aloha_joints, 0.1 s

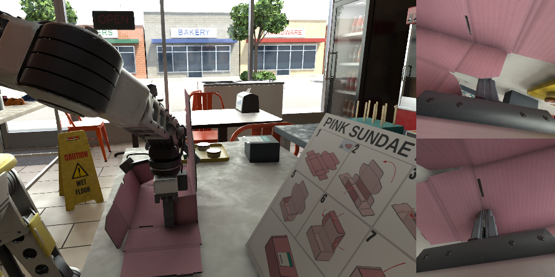R joints 76 28 -110 94 74 -65 76, 414 -107 15, 1 0 -100, 9 100 0, 3. L joints 44 50 -70 98 41 -36 46, 526 168 59, 60 -37 -71, 29 93 -24, 0. Torso joints 449. Base. Camera 385 -688 357, 20 95 -25, 98 -21 -2
[0.771, 0.865, -1.229, 1.713, 0.716, -0.622, 0.795, 0.00, 1.321, 0.491, -1.914, 1.633, 1.289, -1.133, 1.331, 0.02, 0.449, 0.000, 0.000, 0.000]

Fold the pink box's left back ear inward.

[0.818, 0.881, -1.267, 1.758, 0.892, -0.788, 0.766, 0.00, 1.299, 0.483, -1.923, 1.604, 1.288, -1.115, 1.314, 0.03, 0.449, 0.000, 0.000, 0.000]
